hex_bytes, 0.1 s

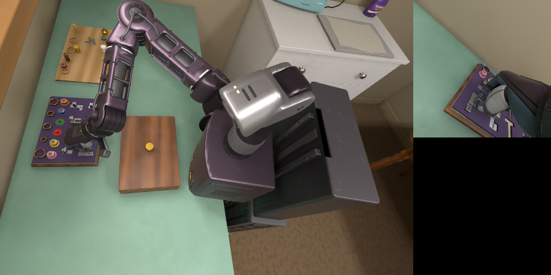R -234 654 253, -3 100 -1, -100 -3 -6, 1, tips 12 30 104, 14 49 105, 5 37 60, -8 34 52, -18 33 47. Base. Camera 1490, 20 87 45, 97 -23 0

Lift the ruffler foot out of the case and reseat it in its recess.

8087FA80B795813805FFF800800800800800800800800800800800800800800800800800800
